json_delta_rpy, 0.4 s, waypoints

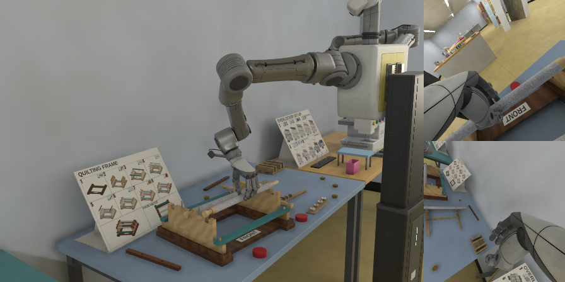R 533 -426 534, -1 0 -100, 77 64 -1, 31, tips 15 27 134, 25 74 136, 6 74 136, -11 74 131. L 302 478 178, 0 0 -100, 100 0 0, 19, tips 15 -30 134, 25 -65 135, 6 -65 135, -12 -64 131. Base. Camera -686 1620 739, 69 -69 -22, -71 -71 -3

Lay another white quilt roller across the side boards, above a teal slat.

{"right": {"position": {"x": 0.2, "y": -0.3, "z": -0.2}, "rotation": {"roll": 0.1, "pitch": 0.0, "yaw": 0.0}, "grip": 0.30, "thumb": {"thumb_x": 0.1, "thumb_y": -0.6, "thumb_z": 0.0}, "index": {"index_x": -0.1, "index_y": 0.3, "index_z": 0.1}, "middle": {"middle_x": 0.0, "middle_y": -0.5, "middle_z": 0.0}}, "left": {"position": {"x": -2.2, "y": 0.1, "z": -13.7}, "rotation": {"roll": 0.5, "pitch": 0.1, "yaw": -1.0}, "grip": 0.04, "thumb": {"thumb_x": -0.5, "thumb_y": -18.0, "thumb_z": -5.0}, "index": {"index_x": -1.3, "index_y": 8.6, "index_z": -3.4}, "middle": {"middle_x": -0.3, "middle_y": 5.9, "middle_z": -2.6}, "ring": {"ring_x": 0.2, "ring_y": 3.5, "ring_z": -1.4}}, "base": {"forward": -0.2, "left": 0.1, "turn_left": 0.0}}
